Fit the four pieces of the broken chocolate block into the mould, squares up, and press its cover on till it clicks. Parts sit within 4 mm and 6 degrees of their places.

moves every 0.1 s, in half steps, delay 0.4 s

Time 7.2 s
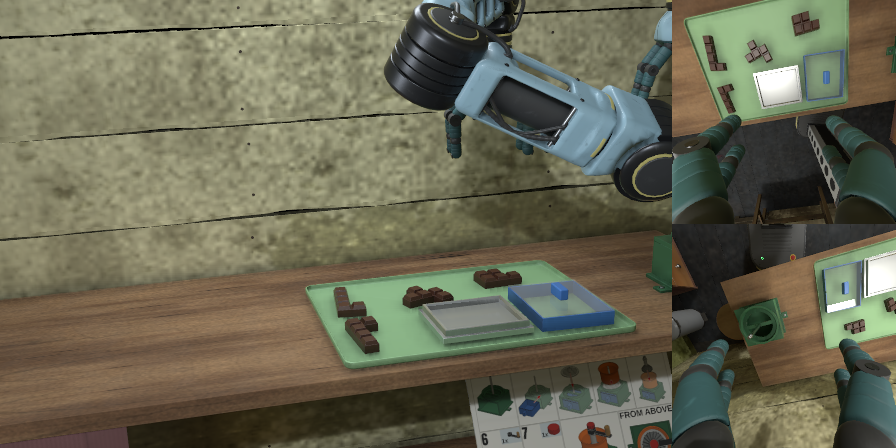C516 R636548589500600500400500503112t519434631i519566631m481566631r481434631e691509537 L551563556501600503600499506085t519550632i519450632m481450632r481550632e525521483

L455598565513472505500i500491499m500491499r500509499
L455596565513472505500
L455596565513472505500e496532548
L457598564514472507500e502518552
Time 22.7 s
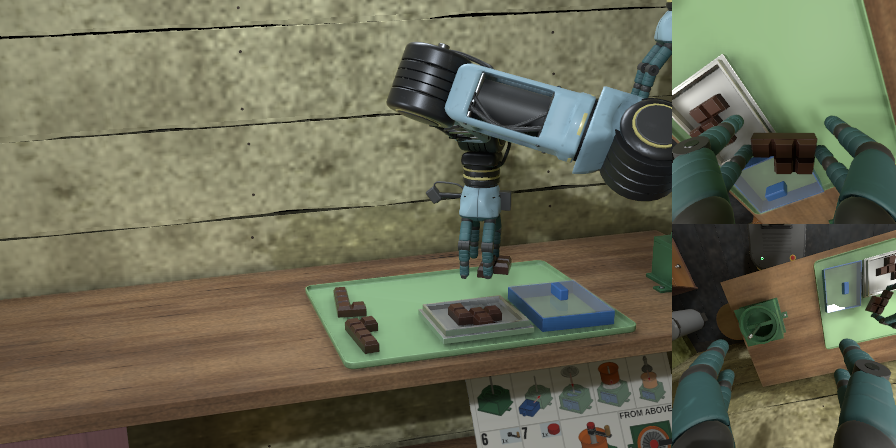C516 R636548589500600500400500502112t519434631i519566631m481566631r481434631e691508537 L553614579500600500546500589084t519550631i519450631m481458631r481542631e526533513

L476518463498580501500
L485522472498550501500
L492520482500524500500
L498514490
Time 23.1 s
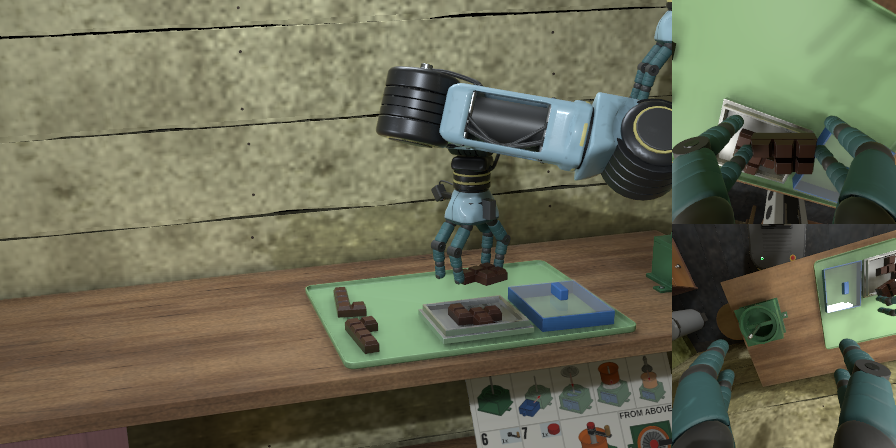C516 R636548589500600500400500502112t519434631i519566631m481566631r481434631e691508537 L549614574500600500587499549084t519550631i519450631m481458631r481542631e522537506

L500508496
hold
hold
hold
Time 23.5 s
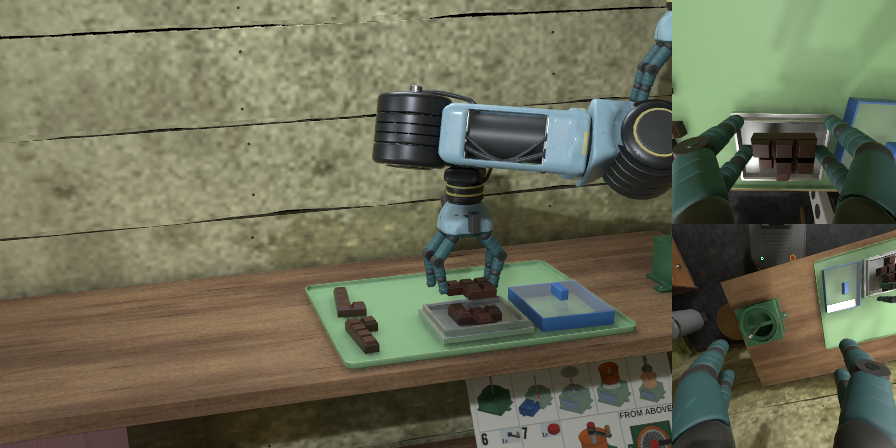C516 R636548589500600500400500503112t519434631i519566631m481566631r481434631e691508537 L546619569500600500598500522084t519550631i519450631m481458631r481542631e520544500

L501502497498500501500
L500508500
L500514500498502501500
L500518500
L501520497
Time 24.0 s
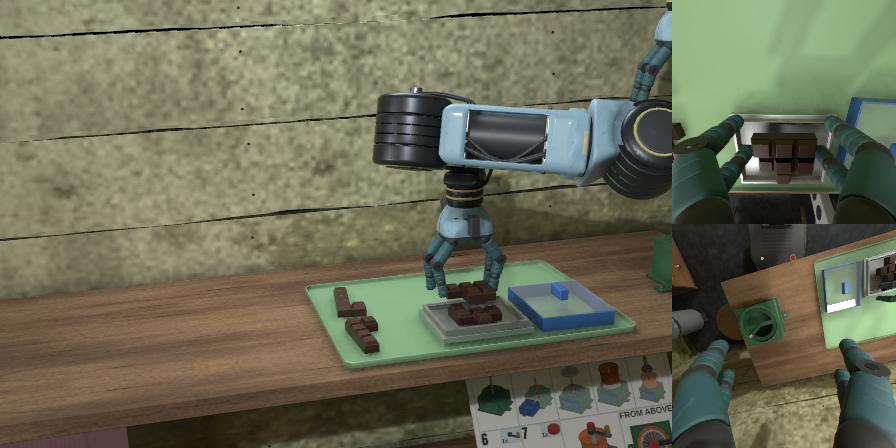C516 R636548589500600500400500503112t519434631i519566631m481566631r481434631e691508537 L546619569500600500598500522084t519550631i519450631m481458631r481542631e520544500

L501520497
L501516497
L503510496
L502504499
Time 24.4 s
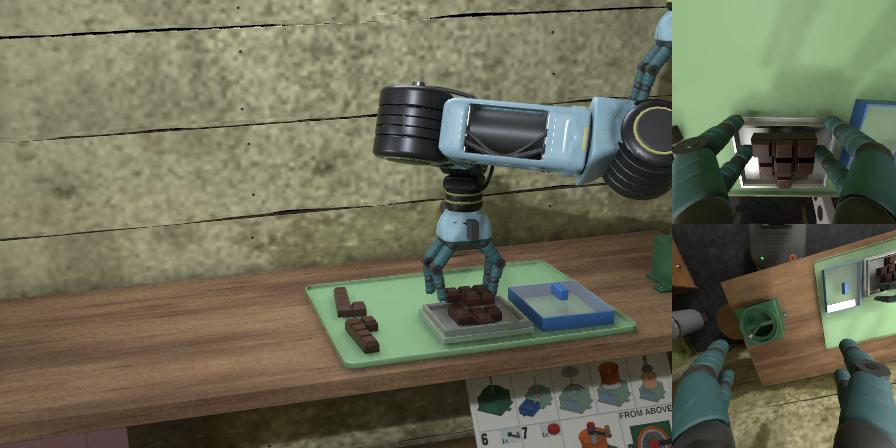C516 R636548589500600500400500503112t519434631i519566631m481566631r481434631e691508537 L546622570500600499598500521084t519550631i519450631m481458631r481542631e521542502

L502502499
hold
hold
hold
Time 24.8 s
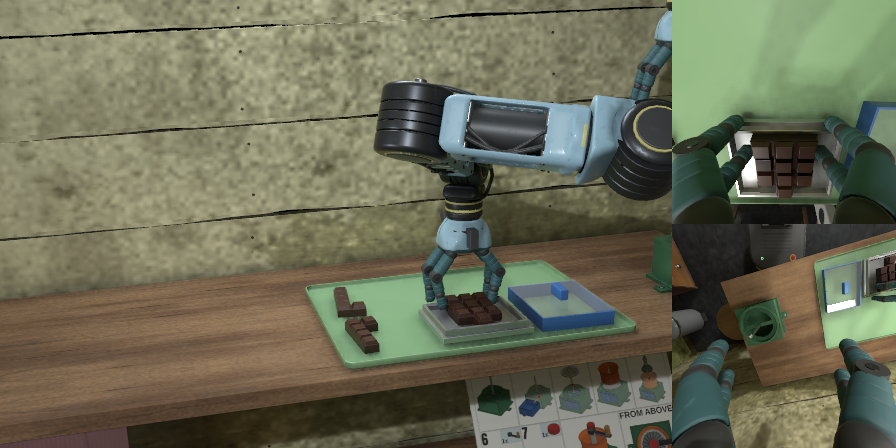C516 R636548589500600500400500503112t519434631i519566631m481566631r481434631e691508537 L546625569500600499598500521084t519550631i519450631m481458631r481542631e521541503

L501496497m500501500r500499500
L501494497m500499500r500499500
L501490497t500502500i500498500m500498500r500502500
L501484497t500505500i500495500m500496500r500504500
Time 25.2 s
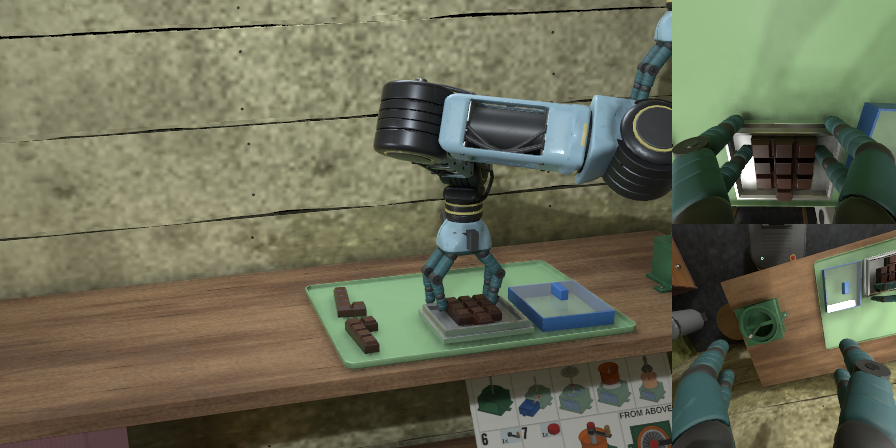C516 R636548589500600500400500502112t519434631i519566631m481566631r481434631e691508537 L546625570500600499598500521084t519550631i519450631m481458631r481542631e521541504

L499468498t500511500i500489500m500485500r500516500e497506488
L493454499500496500500t500511500i500488500m500482500r500519500e495512485
L472444506500480500500i500492500r500515500
L448444511500458500500m500492499r500507499
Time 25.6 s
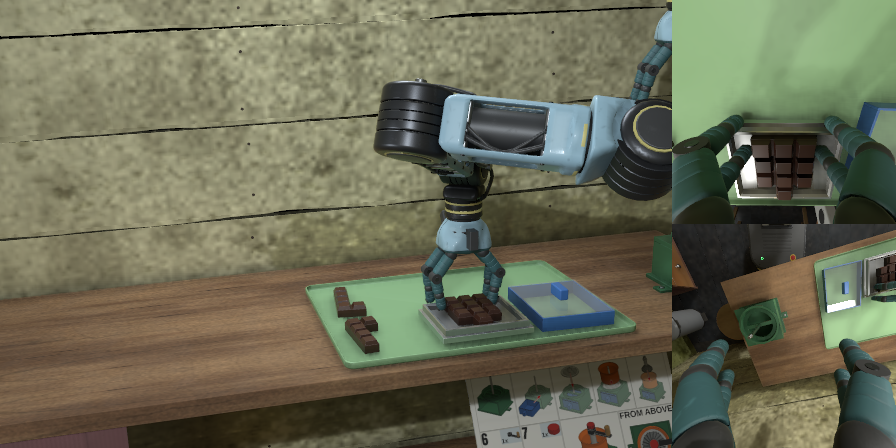C516 R636548589500600500400500503112t519434631i519566631m481566631r481434631e691508537 L545625569500600499598500521084t519550631i519450631m481456631r481543631e521541503

L425460519500434500500
L413478523500418500500
L408492525501408502500
L410496524501404502500
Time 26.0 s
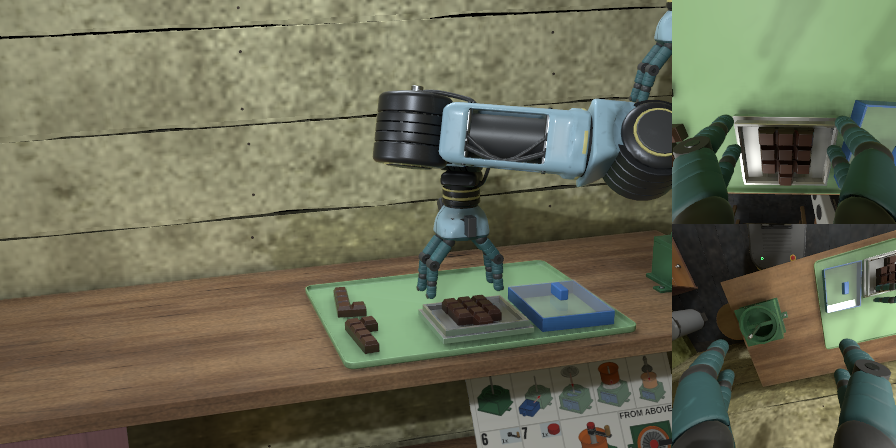C516 R636548589500600500400500502112t519434631i519566631m481566631r481434631e691508537 L543617570500600499596500527108t519562631i519438631m481439632r481561632e520544499

L409498523502402504500
L409498523502404504500
L407502523502406504500e513480542
L408508525502410504500
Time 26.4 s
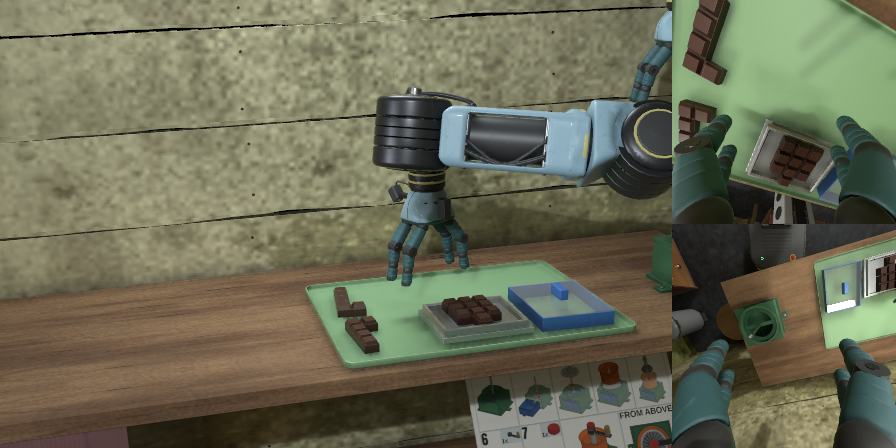C516 R636548589500600500400500503112t519434631i519566631m481566631r481434631e691509537 L528613575501600499573499568109t519563631i519438631m481438631r481562631e520543500

L422526521502426504500
L444540517502446504500
L468542508501468502500
L486532504
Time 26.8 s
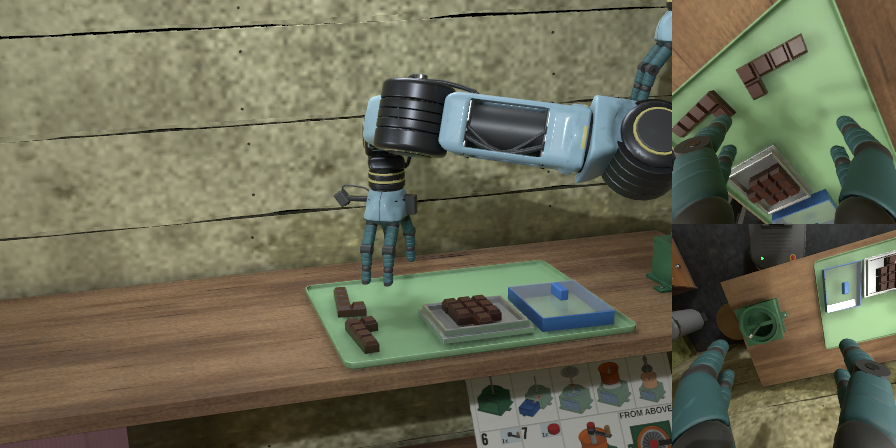C516 R636548589500600500400500503112t519434631i519566631m481566631r481434631e691508537 L514614578501600500531500595109t519563631i519438631m481438631r481562631e521540504

L497518499501496502500
L501508497e507494515
hold
hold
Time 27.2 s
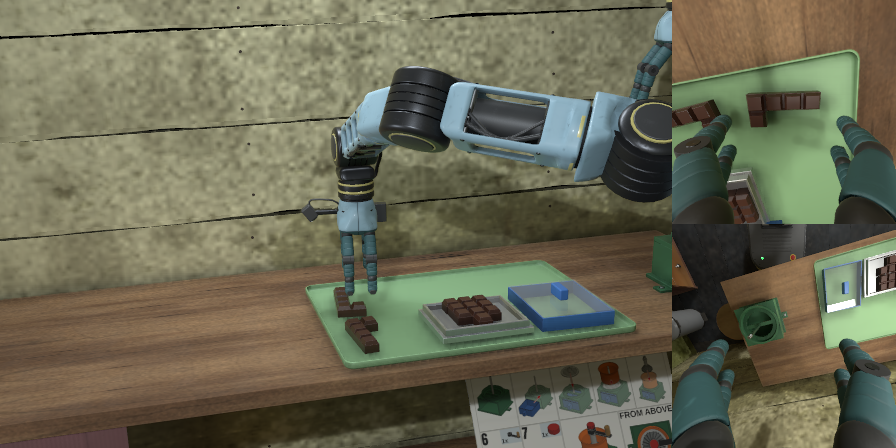C516 R636548589500600500400500503112t519434631i519566631m481566631r481434631e691508537 L502620582501600500494500600109t519563631i519438631m481438631r481562631e525539513

hold
hold
L502506495
L502516495
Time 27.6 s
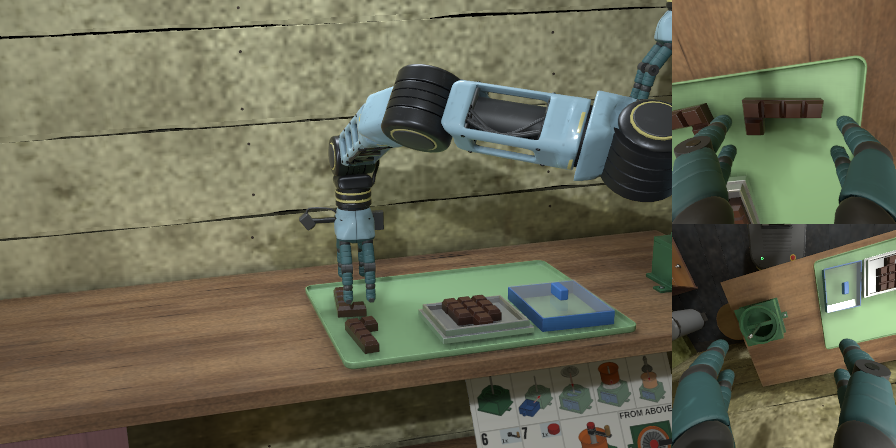C516 R636548589500600500400500503112t519434631i519566631m481566631r481434631e691508537 L502622582500600500493500600109t519563631i519438631m481438631r481562631e525538514

L501524493
L500526496
L500524496
L501518497
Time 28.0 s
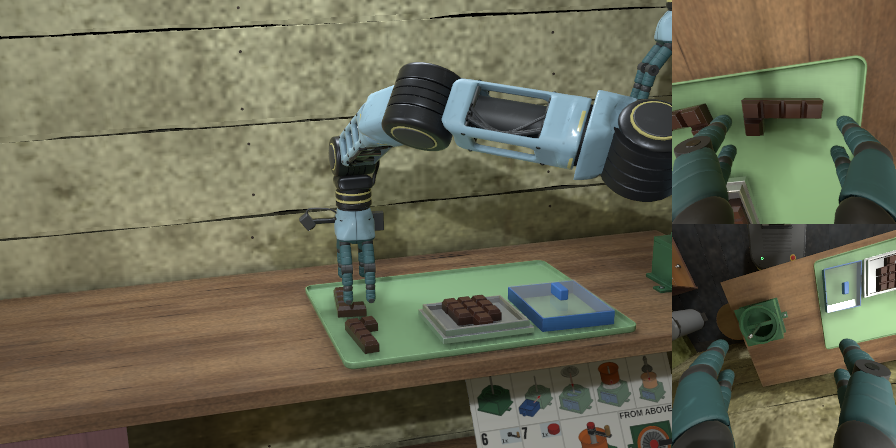C516 R636548589500600500400500503112t519434631i519566631m481566631r481434631e691508537 L502623582500600500493500600109t519563631i519438631m481438631r481562631e525539514

hold
hold
hold
hold
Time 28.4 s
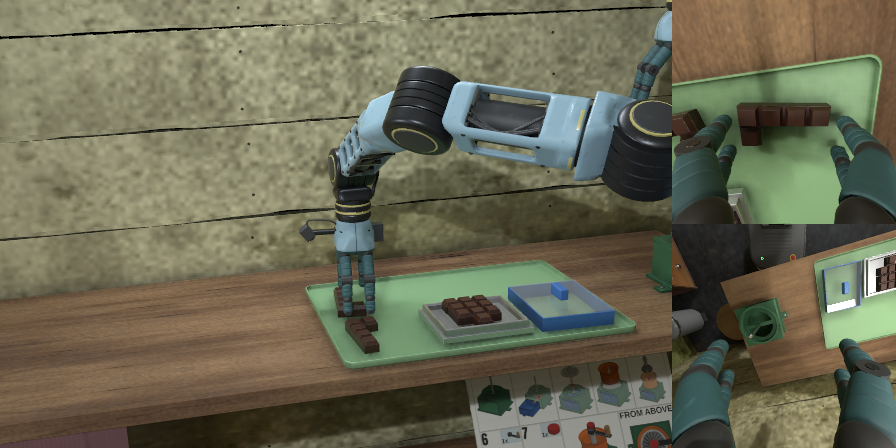C516 R636548589500600500400500502112t519434631i519566631m481566631r481434631e691508537 L501628581500600500493500600109t519563631i519438631m481438631r481562631e526540516

Lt500493500i500503500
hold
Lt500493500i500504500
Li500504500
Li500504500
Li500505500
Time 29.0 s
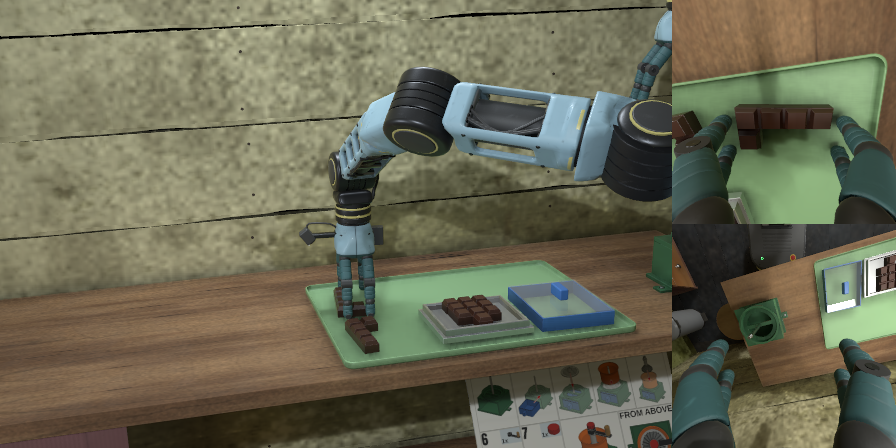C516 R636548589500600500400500503112t519434631i519566631m481566631r481434631e691508537 L501628581500600500493500600104t519559631i519439631m481438631r481562631e526540516

Lt500499500i500505500
Lt500498500i500507501
Li500508501
Lt500496500i500510501
hold
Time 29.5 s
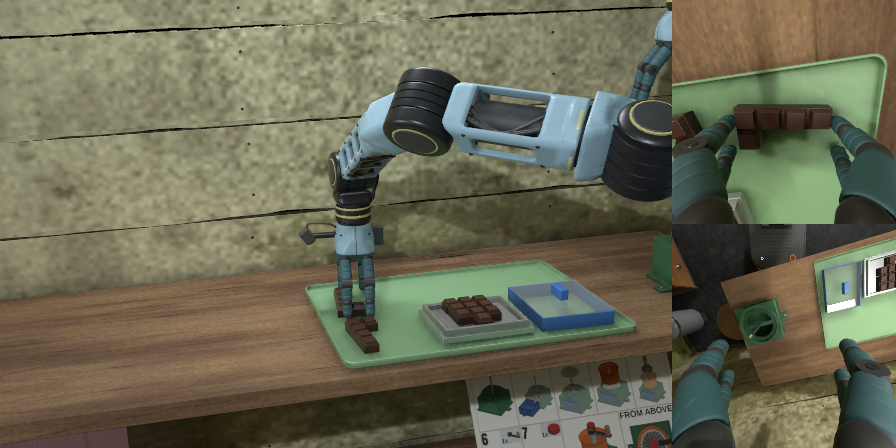C516 R636548589500600500400500502112t519434631i519566631m481566631r481434631e691508537 L501628581500600500493500600095t519555631i519444631m481438631r481562631e526540516

Lt500494501
hold
hold
L503490496
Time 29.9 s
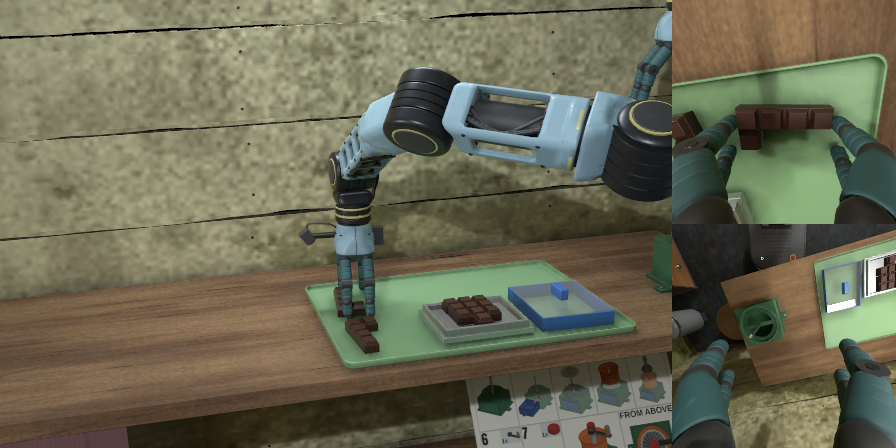C516 R636548589500600500400500503112t519434631i519566631m481566631r481434631e691508537 L501628581500600500493500600094t519556630i519446631m481438631r481562631e526540516

L503478496
L503460496
L506442495
L525430482500496500500
L548428466500494500500
